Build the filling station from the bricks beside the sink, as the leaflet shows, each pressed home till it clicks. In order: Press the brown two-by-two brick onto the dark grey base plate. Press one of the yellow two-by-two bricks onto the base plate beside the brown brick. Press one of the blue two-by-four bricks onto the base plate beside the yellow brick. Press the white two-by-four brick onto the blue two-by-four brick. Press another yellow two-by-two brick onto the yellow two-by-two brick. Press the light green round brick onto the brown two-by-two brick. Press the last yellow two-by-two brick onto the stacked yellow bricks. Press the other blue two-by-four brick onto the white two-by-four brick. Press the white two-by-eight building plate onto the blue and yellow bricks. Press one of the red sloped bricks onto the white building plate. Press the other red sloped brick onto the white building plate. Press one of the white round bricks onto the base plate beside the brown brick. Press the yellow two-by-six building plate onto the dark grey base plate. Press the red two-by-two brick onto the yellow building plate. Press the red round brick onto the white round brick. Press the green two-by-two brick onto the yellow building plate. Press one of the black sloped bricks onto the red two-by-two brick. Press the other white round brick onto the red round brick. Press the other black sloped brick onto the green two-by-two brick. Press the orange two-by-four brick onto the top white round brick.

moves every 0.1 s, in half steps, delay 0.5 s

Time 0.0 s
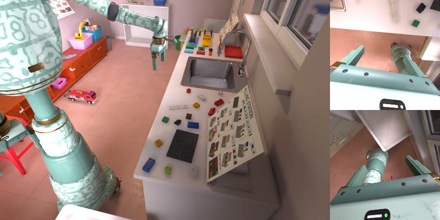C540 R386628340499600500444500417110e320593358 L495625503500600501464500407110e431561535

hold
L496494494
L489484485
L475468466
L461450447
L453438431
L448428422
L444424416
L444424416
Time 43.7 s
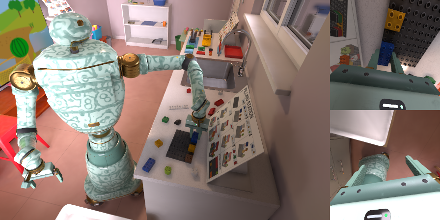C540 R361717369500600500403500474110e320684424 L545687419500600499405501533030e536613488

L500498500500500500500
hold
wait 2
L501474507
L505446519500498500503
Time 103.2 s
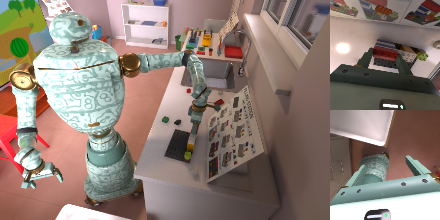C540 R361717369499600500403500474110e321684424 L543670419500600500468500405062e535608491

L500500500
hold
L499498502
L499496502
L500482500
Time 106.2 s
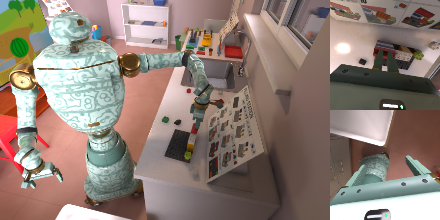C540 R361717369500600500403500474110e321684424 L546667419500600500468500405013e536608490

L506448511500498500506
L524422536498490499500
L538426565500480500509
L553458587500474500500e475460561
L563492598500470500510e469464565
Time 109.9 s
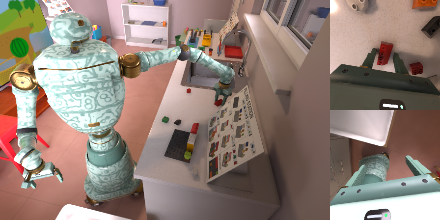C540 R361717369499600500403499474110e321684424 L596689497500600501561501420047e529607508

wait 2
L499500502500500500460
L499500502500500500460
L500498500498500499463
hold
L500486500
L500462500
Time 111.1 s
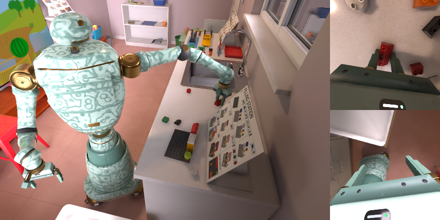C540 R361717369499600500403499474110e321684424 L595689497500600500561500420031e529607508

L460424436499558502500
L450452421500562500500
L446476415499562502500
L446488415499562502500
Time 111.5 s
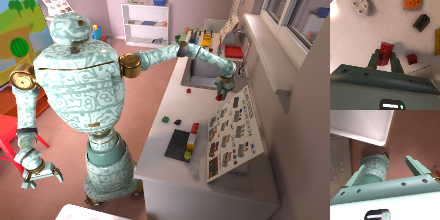C540 R361717369499600500403499474110e320684424 L595675496501600500553500415031e526603512

L448492416499562502500e508510492
L449492418499562502500e512514488
L450494421499562502500e513512484
L450494421499562502500e515512480
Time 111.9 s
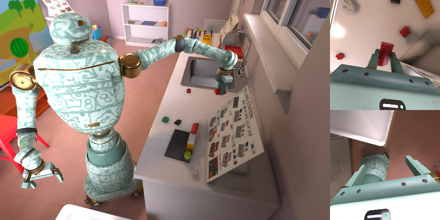C540 R361717369499600500403499474110e320684424 L587659483501600500513500401031e523597517

L450494421500562500500e517512475
L452492422500562500500e519514469
L452492422499562502500e522516463
L452492422499560502500e525522456
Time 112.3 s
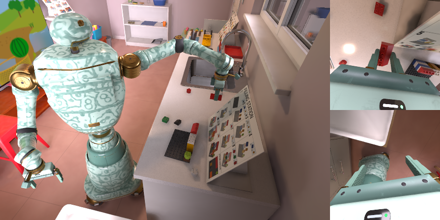C540 R361717369499600500403499474110e320684424 L576657465500600500467500406031e524599515

L449494418500560500500
L448494418500560500500
L446492415500560500500
L444492410500560500500
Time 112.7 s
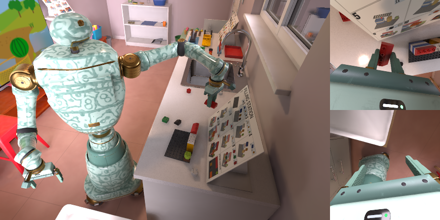C540 R361717369499600500403499474110e320684424 L565655448500600500427501431031e528601510

L444498410498556499500
L446504415498550499500
L457520432500542500500
L473542456500534500500
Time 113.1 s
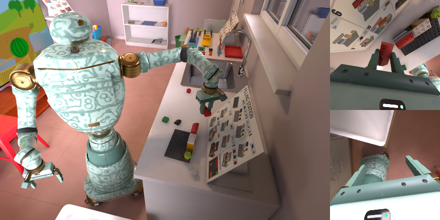C540 R361717369499600500403499474110e321684424 L554654430500600500404500471031e533606499

L489550480498522499500
L497540497497510501500
L499524502
L499510502500500500500
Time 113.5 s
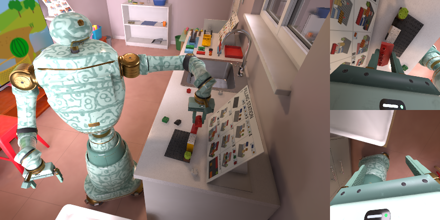C540 R361717369499600500403499474110e321684424 L542654411500600500401500514031e537611481

hold
hold
hold
hold
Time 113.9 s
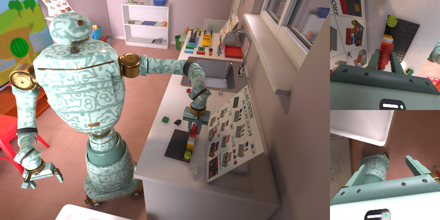C540 R361717369499600500403499474110e321684424 L538663404500600500405500532031e537615476

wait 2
L496506498
L493514497
L494520498
L498520499
L501518503
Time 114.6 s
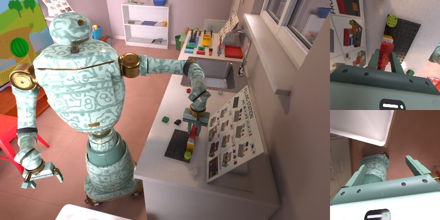C540 R361717369499600500403499474110e321684424 L538664404500600500405500532031e537615476

L500514504
L500512504
L499510502
L500512500
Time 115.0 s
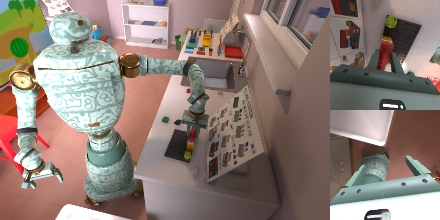C540 R361717369499600500403500474110e321684424 L538668404500600500405500532031e537615476

L500514500
L500522500
L500528500
hold
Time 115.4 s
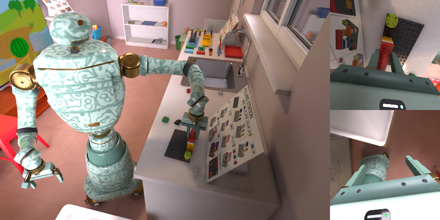C540 R361717369499600500403499474110e321684424 L538671405500600500405500532031e537616477

hold
hold
L499510502
L499502502500500500511
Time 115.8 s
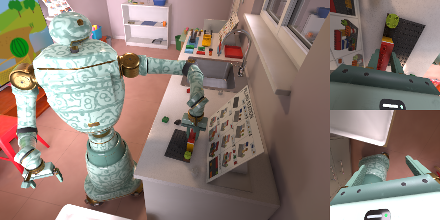C540 R361717369500600500403500474110e321684424 L538672404500600500405500532031e537616477

L499500502
hold
hold
hold
hold
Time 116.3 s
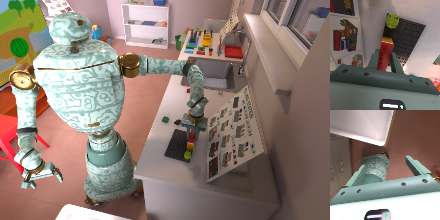C540 R361717369499600500403500474110e321684424 L538673404500600500405500532031e537616477

L501476498
L499450491500498500504
L499438465500490500500
L501440435500480500508
L501470409500472500500
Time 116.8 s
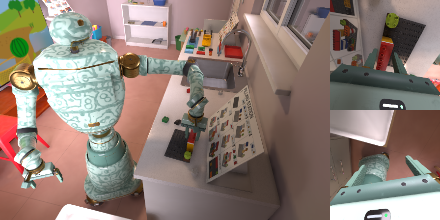C540 R361717369499600500403499474110e321684424 L538673405500600500405500532042e537616477

L501504399500466500504
L501526399501464498500
L500538407501468498500
L499552424498472499500
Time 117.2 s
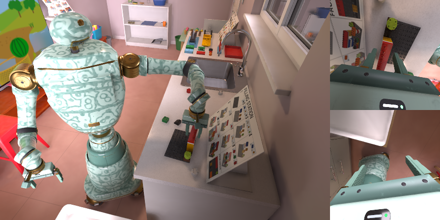C540 R361717369499600500403499474110e321684424 L538662399500600499404500526054e537616469

L501558444498478499500
L501554470499488497500
L501542487499494497500
L501526498
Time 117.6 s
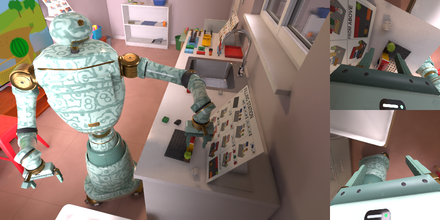C540 R361717369499600500403499474110e321684424 L538663381499600500400499505057e534620452

L500510500
hold
hold
hold
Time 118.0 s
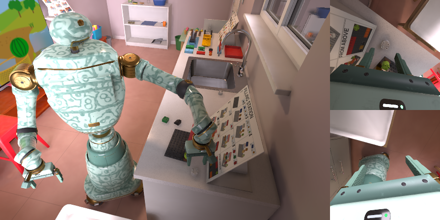C540 R361717369499600500403499474110e321684424 L538675368500600501401500488057e528625438

L500524500500512500490
L499546497500524500500
L499548497
L500538500498506499500
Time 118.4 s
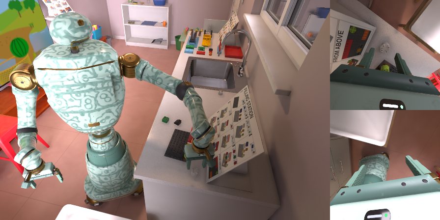C540 R361717369499600500403499474110e321684424 L538677367500600500401500488057e528626438

L500522500
L500510500500500500500
hold
hold
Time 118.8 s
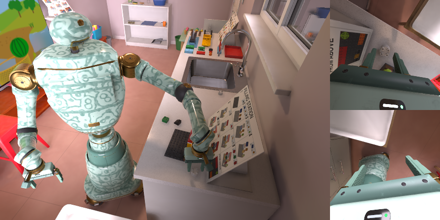C540 R361717369499600500403499474110e321684424 L538684367500600501400500498047e527629438

hold
L499498502500500500460
L499498502500500500460
L500498500500500500460
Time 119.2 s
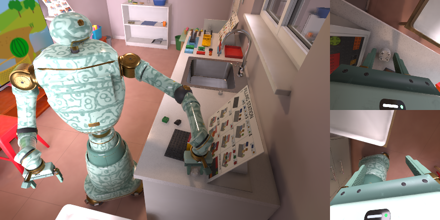C540 R361717369499600500403499474110e321684424 L538689367500600500400500499047e526631438

L500498500500500500490
L500494500500500500490
L499472502500500500490
L496446505
L483420519500506500500
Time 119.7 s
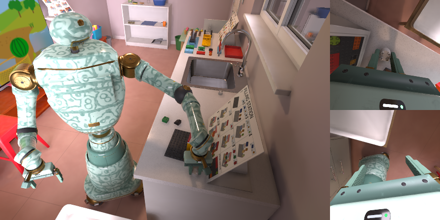C540 R361717369499600500403499474110e321684424 L538688367500600500400500499030e526631438

L470408535500514500500
L451426560502520501500
L435454579502524501500
L427484587501526503500
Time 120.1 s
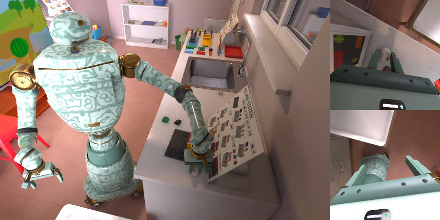C540 R361717369499600500403499474110e321684424 L538684367500600500400500499030e526630438

L428506585503524503500
L437528574504520502500
L451546555503518503500
L472560532503514503500
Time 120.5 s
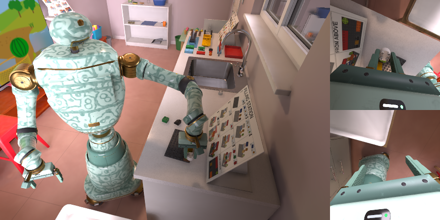C540 R361717369499600500403500474110e321684424 L530668376501600499401501510030e532623446

L491564511502510501500
L497552503500506500500
L497534501
L499516502
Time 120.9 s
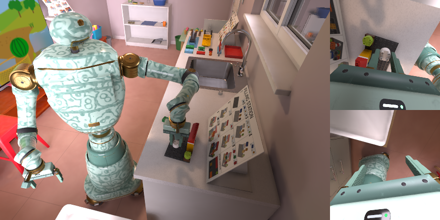C540 R361717369499600500403500474110e321684424 L516670393501600499404501527030e536621461

L500506500
L500500500
hold
hold
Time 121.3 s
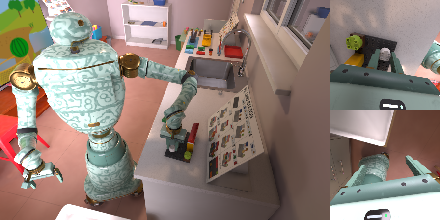C540 R361717369499600500403499474110e321684424 L513682396500600501406500533030e536625464

hold
hold
L500504500
L502508501
L501508503
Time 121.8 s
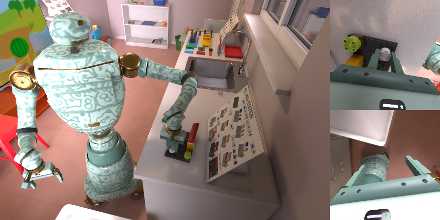C540 R361717369499600500403499474110e321684424 L513684396500600500406500533030e536626464

L499508502
L500510500
L500512500
L500518500
L500522500
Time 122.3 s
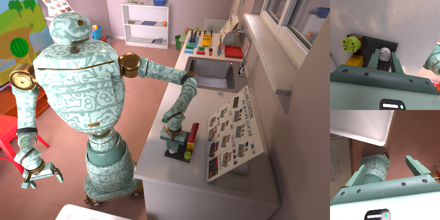C540 R361717369499600500403499474110e321684424 L514685396500600500406500533030e535626464

hold
hold
hold
L499508502
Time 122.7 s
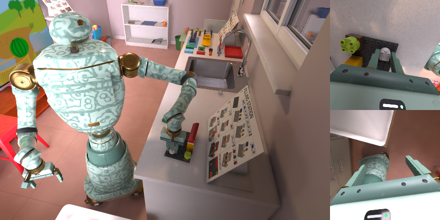C540 R361717369500600500403500474110e321684424 L514686396500600500406500533030e535626464

L499502502502500501511
L499500502
hold
hold
hold
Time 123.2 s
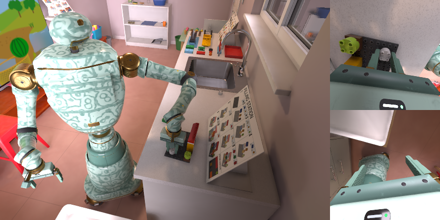C540 R361717370500600500403500474110e321684424 L514687396500600500406500533030e535627464

hold
L500474500
L499446502
L499418502
L501398503
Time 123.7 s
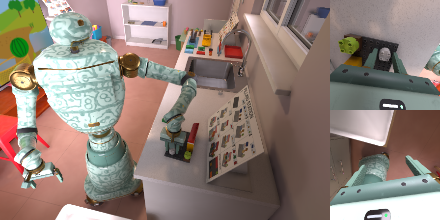C540 R361717369499600500403499474110e321684424 L514687396500600501406500533041e535627464

L502392501
L500398500
L500420500
L499446502
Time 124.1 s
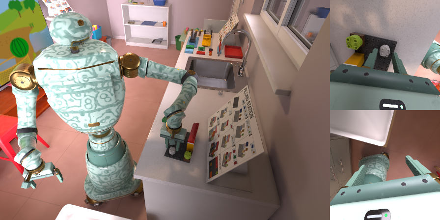C540 R361717369499600500403499474110e321684424 L513679396500600500406500533041e536625464

L499474502
hold
hold
hold
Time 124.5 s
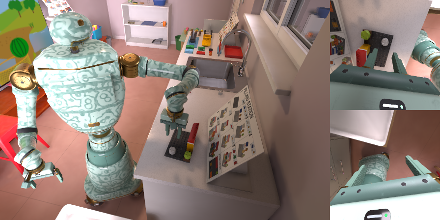C540 R361717369499600500403499474110e321684424 L514657396500600500406500533041e537617463

B497503500
B493508499
B488513498
B483518497
L501498503 B478522496
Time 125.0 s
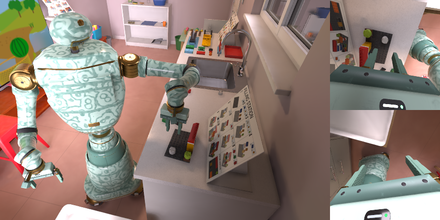C540 R361717369499600500403499474110e321684424 L514652396500600501406499533041e537615462

B474526495
B471529495
B470532495
B468533495
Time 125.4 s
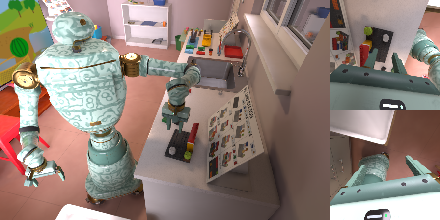C540 R363717373499600500403500475110e323684428 L516652399500600501406499533041e539615465

B467534494
B468534494
B469533495
B471530495
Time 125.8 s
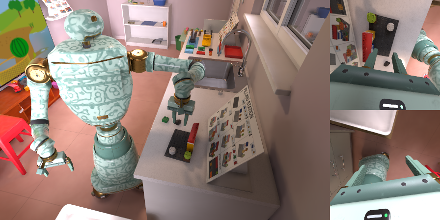C540 R370717387499600500403500476110e330684443 L523652411500600501406500535041e547614477

B473527495
B477523496
B481520497
B486515498
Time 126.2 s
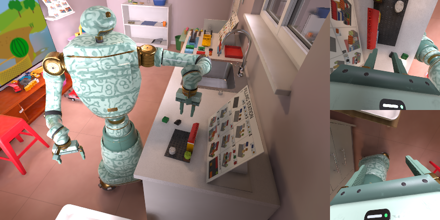C540 R379717405499600500403500478110e340684461 L532652427500600501407500536041e557614491

B491510499
hold
hold
hold
